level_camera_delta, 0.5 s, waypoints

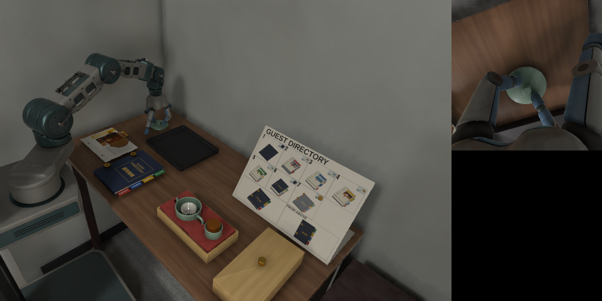R -276 841 1380, 2 100 9, 95 1 -31, 33, tips 0 -26 157, 124 0 138, 0 25 157, -124 0 138. Base. Camera 1651, 4 59 81, 100 -7 0

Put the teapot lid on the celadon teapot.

R500500500500500500477t500513500i500500500m500488500r500500500 B500500500
